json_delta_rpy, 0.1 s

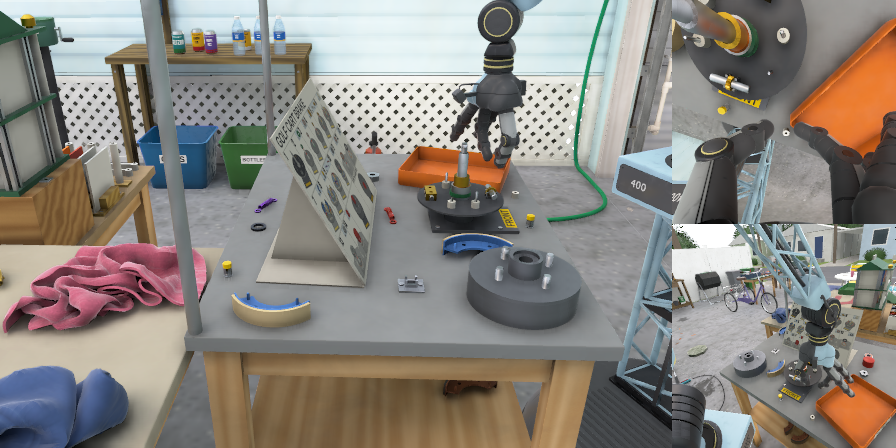R 341 -296 115, -3 5 -100, -11 -99 -4, 26, tips 0 -26 176, 30 124 157, 0 24 178, -30 123 159. Base. Camera 1135 708 555, -35 -83 -44, -92 39 -1

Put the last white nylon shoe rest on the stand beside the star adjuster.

{"arm": {"position": {"x": -6.9, "y": 0.2, "z": -1.8}, "rotation": {"roll": 0.1, "pitch": 0.7, "yaw": -4.3}}}
